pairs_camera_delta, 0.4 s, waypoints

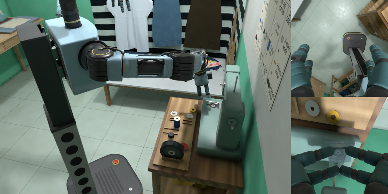R 301 -9 1194, 25 82 52, 11 -56 82, 16, tips 19 -16 109, 19 17 110, -19 7 104, -19 -7 104. L -135 -495 1263, 5 80 59, 48 50 -72, 112, tips 19 66 131, 19 -66 131, -19 -66 131, -19 66 131. Base. Camera 819, -5 -80 -59

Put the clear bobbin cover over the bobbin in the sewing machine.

R: position x=+44 y=+24 z=+3 rotation rx=-0.2 ry=+6.8 rz=+5.0 grip=-14 thumb thumb_x=+0 thumb_y=+7 thumb_z=-4 index index_x=+0 index_y=-12 index_z=-8 middle middle_x=+0 middle_y=+0 middle_z=+0 ring ring_x=+0 ring_y=+0 ring_z=+0 | L: position x=+1 y=+0 z=+0 | base forward=+0 left=+0 turn_left=+0.0
